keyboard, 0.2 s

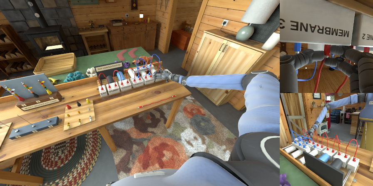R 180 660 960, -66 25 71, -72 3 -69, 3, tips 0 -15 157, 15 16 161, -15 5 159. Base. Head -16 46. Camera 761, 0 71 70, 100 0 0

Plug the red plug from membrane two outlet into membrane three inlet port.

> r1 s2 z2 thumb 0 -22 11 index 0 20 8 middle 0 26 8
